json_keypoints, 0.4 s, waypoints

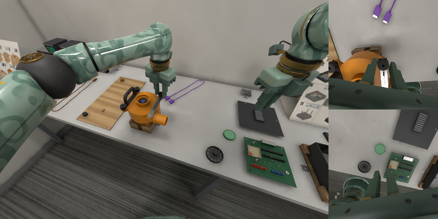R 441 -303 1019, 0 -2 -100, 17 -99 2, 14. L 582 14 948, 0 0 -100, -60 -80 0, 29. Base. Head 0 48. Camera 179 0 1291, 67 0 -74, 0 -100 0
{"right": {"points": [440.2, -299.7, 1139.3, 437.9, -285.8, 1018.9, 443.5, -319.3, 1019.8]}, "left": {"points": [582.0, 14.5, 1067.9, 567.5, -5.2, 947.9, 596.5, 33.9, 947.9]}, "base": [0.0, 0.0, 0.000], "head": [-0.001, 0.836]}

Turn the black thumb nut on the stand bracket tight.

{"right": {"points": [440.2, -299.4, 1139.3, 437.9, -285.6, 1018.9, 443.5, -319.1, 1019.7]}, "left": {"points": [582.0, 13.8, 1068.6, 589.1, -9.4, 948.6, 576.9, 37.7, 948.6]}}
